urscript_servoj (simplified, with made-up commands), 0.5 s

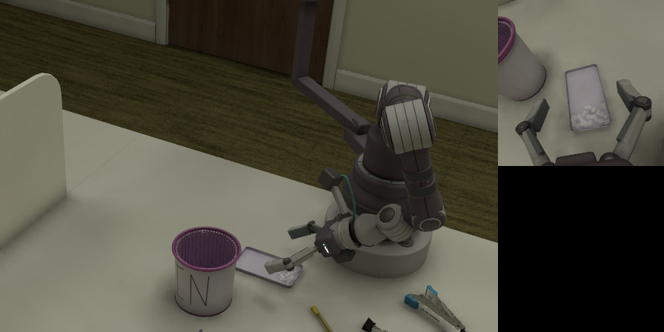R joints -55 64 24 136 70 11 -60, 179 25 45, 58 -58 -57, -70 -71 0, 81. Camera 597 838 757, -34 -78 -53, -93 35 8
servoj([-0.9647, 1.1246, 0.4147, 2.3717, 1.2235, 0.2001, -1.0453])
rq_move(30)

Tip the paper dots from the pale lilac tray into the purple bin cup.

servoj([-0.9478, 1.2949, 0.3303, 2.2705, 1.2059, 0.0743, -1.0328])
rq_move(53)
